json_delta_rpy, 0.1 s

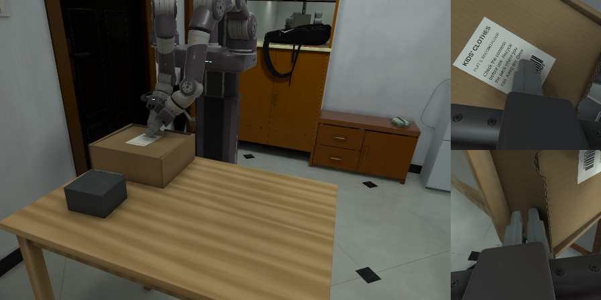R 401 -56 86, 61 1 -79, 79 2 61, 9. L 508 13 119, 26 -62 -74, -92 -38 0, 0. Base. Camera 1356 623 510, -86 -32 -41, -37 93 4

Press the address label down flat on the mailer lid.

{"left": {"position": {"x": -5.1, "y": 0.1, "z": -0.2}, "grip": 0.02}}
